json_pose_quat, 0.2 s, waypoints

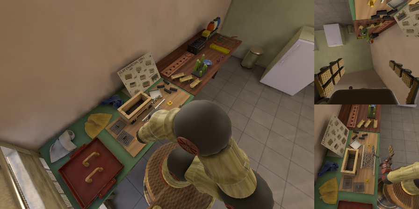R 330 -225 311, 31 -95 -11, 95 29 11, 132. Base. Camera 27 143 939, 44 -38 -81, -66 -76 0
{"arm": {"position": [0.330, -0.225, 0.311], "rotation": [0.561, 0.472, 0.577, -0.361], "gripper": 0.132}, "base": [0.000, 0.000, 0.000]}

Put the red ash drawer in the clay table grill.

{"arm": {"position": [0.331, -0.225, 0.311], "rotation": [0.560, 0.476, 0.575, -0.360]}}
